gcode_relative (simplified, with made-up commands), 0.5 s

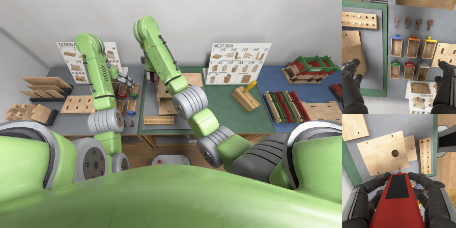R 549 89 281, 2 -1 -100, -99 15 -2, 34, tips 19 -25 146, 18 25 145, -18 27 146, -18 -23 145. L 519 311 244, 0 -1 -100, -6 100 -1, 126, tips 18 89 137, 18 -89 137, -18 -89 137, -18 89 136. Base. Head 0 65. Camera 91 1 786, 42 0 -91, 0 -100 0

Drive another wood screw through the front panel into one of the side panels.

T1 G91 G1 X0.3 Y-0.7 Z-1.7 A0.0 B0.0 C0.0 S19.3
T2 G91 G1 X0.0 Y0.0 Z0.0 A0.0 B0.0 C0.0 S125.8
